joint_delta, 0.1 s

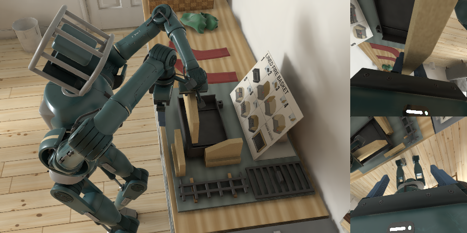R joints 148 22 -106 92 -37 98 -115, 347 -67 443, 0 0 -100, 0 -100 0, 110. L joints 127 28 -121 104 -67 104 -13, 405 214 255, -13 50 -85, -97 -24 1, 25. Torso joints 393. Base. Camera 482 -799 1225, -9 67 -74, 99 13 -1

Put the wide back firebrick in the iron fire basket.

R501501500501500500500500 L494495498504500494515475
